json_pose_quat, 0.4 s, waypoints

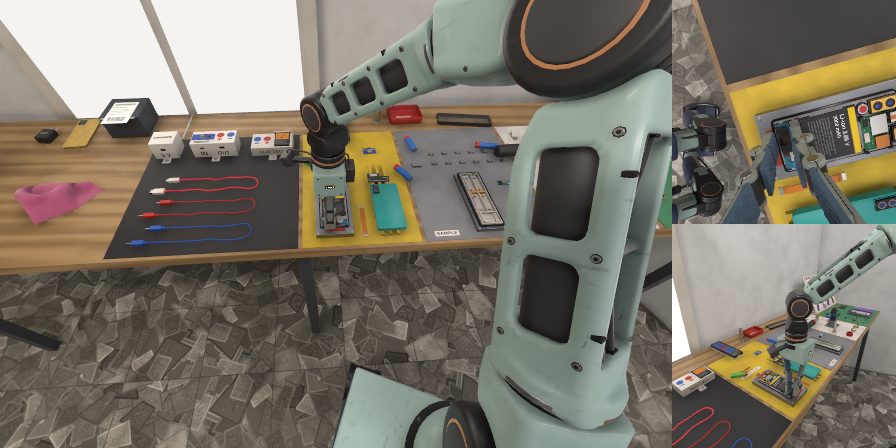R 400 321 45, 1 1 -100, 92 40 1, 18. Base. Camera -10 160 595, 57 20 -79, 33 -94 0
{"arm": {"position": [0.400, 0.321, 0.045], "rotation": [0.001, 0.549, 0.836, 0.005], "gripper": 0.018}, "base": [0.000, 0.000, 0.000]}

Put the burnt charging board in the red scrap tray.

{"arm": {"position": [0.400, 0.321, 0.039], "rotation": [-0.001, 0.550, 0.835, 0.002]}}
